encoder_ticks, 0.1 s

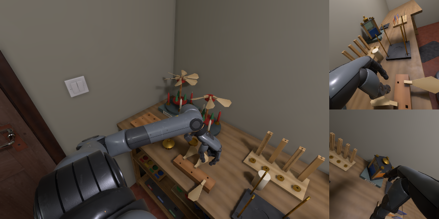R joints 63 93 -48 110 -98 67 -142, 549 -256 1149, 0 0 -100, 100 0 0, 96, tips 17 -13 122, 29 106 123, 6 107 125, -18 107 121. L joints 0 55 -4 120 76 -74 -17, 471 271 934, -14 -8 -99, -67 74 4, 5, tips 17 -31 123, 25 -61 124, 6 -44 75, -13 -40 67. Torso joints 703. Base. Head 54 36. Camera 102 71 1474, 48 65 -59, 81 -59 0
2762,3101,1505,3294,931,2815,428,96,17,-13,122,29,106,123,6,107,125,-18,107,121,2052,2670,2002,3417,2917,1205,1852,5,17,-31,123,25,-61,124,6,-44,75,-13,-40,67,703,0,0,2048,2661,2457

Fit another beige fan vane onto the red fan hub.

2762,3101,1505,3294,931,2815,428,96,17,-13,122,29,106,124,6,107,125,-18,107,121,2036,2658,1966,3418,2937,1203,1778,5,17,-31,123,24,-61,124,6,-44,75,-13,-40,67,703,0,0,2048,2661,2458
